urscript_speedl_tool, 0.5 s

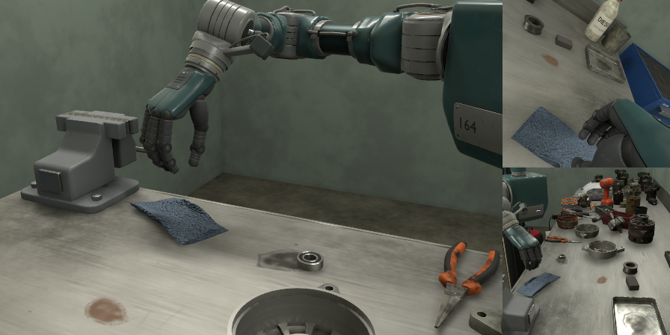R -106 239 705, 0 100 0, -74 0 -67, 24, tips 15 27 124, 21 66 125, 4 67 125, -13 67 121, -28 69 109. Camera 327, 0 33 94, 100 0 0

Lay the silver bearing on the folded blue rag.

speedl(in_tool([0.046, -0.006, 0.002, 0.00, 0.00, 0.00]), a=5)
rq_move(144)
set_thumb([0.000, -0.021, 0.000])
set_index([0.000, 0.022, 0.000])
set_middle([0.000, 0.022, 0.000])
set_ring([0.000, 0.022, 0.000])
set_little([0.000, 0.023, 0.000])
